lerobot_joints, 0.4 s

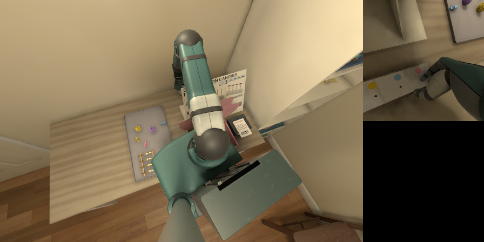R joints 18 70 82 23 -127, 584 -207 54, 27 -59 -76, -21 74 -64, 14, tips 15 25 124, 16 66 125, 6 44 74. Torso joints 795. Base. Head -30 66. Camera -8 144 943, 36 -20 -91, -49 -87 0
{"j1.pos": 17.9, "j2.pos": 69.7, "j3.pos": 82.0, "j4.pos": 23.0, "j5.pos": -127.3, "grip.pos": 15, "thumb_x.pos": 14.8, "thumb_y.pos": 25.3, "thumb_z.pos": 124.3, "index_x.pos": 15.6, "index_y.pos": 65.9, "index_z.pos": 125.3, "middle_x.pos": 6.3, "middle_y.pos": 43.5, "middle_z.pos": 73.9, "t1.pos": 794.9, "forward.pos": 0.0, "left.pos": 0.0, "turn_left.pos": 0.0, "pan.pos": -29.5, "tilt.pos": 65.8}

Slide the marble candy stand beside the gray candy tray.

{"j1.pos": 17.6, "j2.pos": 70.4, "j3.pos": 81.5, "j4.pos": 22.8, "j5.pos": -127.1, "grip.pos": 19, "thumb_x.pos": 14.7, "thumb_y.pos": 25.2, "thumb_z.pos": 124.3, "index_x.pos": 14.5, "index_y.pos": 72.5, "index_z.pos": 126.2, "middle_x.pos": 6.2, "middle_y.pos": 43.7, "middle_z.pos": 74.5, "t1.pos": 794.7, "forward.pos": 0.0, "left.pos": 0.0, "turn_left.pos": 0.0, "pan.pos": -29.5, "tilt.pos": 65.8}
